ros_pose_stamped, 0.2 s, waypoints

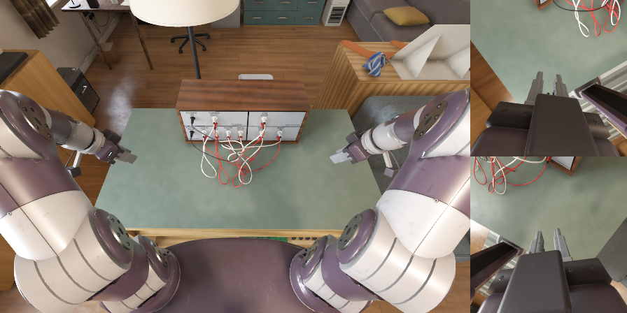R 419 -333 229, 29 25 -92, 63 -77 -1, 24. L 416 338 236, 29 -25 -92, -65 -76 0, 24. Base. Head 0 55. Camera 40 0 791, 56 0 -83, 0 -100 0
right_pose: {position: {x: 0.4192, y: -0.3331, z: 0.2293}, orientation: {x: -0.924, y: -0.328, z: -0.181, w: 0.071}}
right_gripper: {position: 0.0237}
left_pose: {position: {x: 0.4162, y: 0.3382, z: 0.2355}, orientation: {x: 0.920, y: -0.341, z: 0.182, w: 0.067}}
left_gripper: {position: 0.0237}
base: {forward: 0.0000, left: 0.0000, turn_left: 0.000}
head: {pan: -0.001, tilt: 0.961}

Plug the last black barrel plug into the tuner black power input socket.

right_pose: {position: {x: 0.4173, y: -0.3414, z: 0.2299}, orientation: {x: -0.924, y: -0.331, z: -0.180, w: 0.068}}
left_pose: {position: {x: 0.4163, y: 0.3383, z: 0.2354}, orientation: {x: 0.920, y: -0.341, z: 0.182, w: 0.067}}
base: {forward: 0.0000, left: -0.0002, turn_left: 0.000}
